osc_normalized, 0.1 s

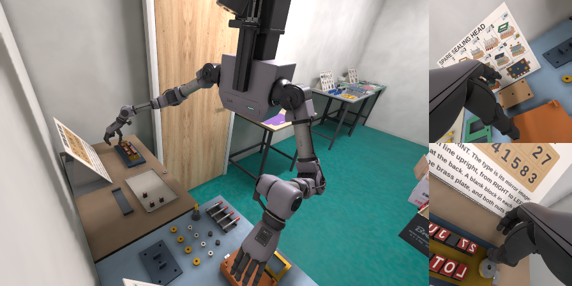R 410 -719 62, 0 0 -100, 98 -21 0, 43, tips 21 22 124, 23 80 125, 5 79 125, -11 40 66, -27 38 59. L 488 387 199, 0 0 -100, -100 0 0, 96, tips 15 12 123, 26 -105 124, 5 -106 125, -16 -106 122, -40 -102 103. Base. Camera 839 515 795, -65 -56 -51, -69 72 8

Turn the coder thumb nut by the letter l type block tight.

[-0.034, -0.005, -0.002, 0.000, 0.000, 0.000, 0.05, -0.008, -0.006, 0.001, 0.000, 0.000, 0.000, 0.000, 0.000, 0.000, 0.000, 0.000, 0.000, 0.000, 0.000, 0.000, 0.000, 0.000, 0.000, 0.000, 0.000, 0.000, -1.00, 0.000, 0.000, 0.000, 0.000, 0.000, 0.000, 0.000, 0.000, 0.000, 0.000, 0.000, 0.000, 0.000, 0.000, 0.000, 0.000, -0.002, -0.001]
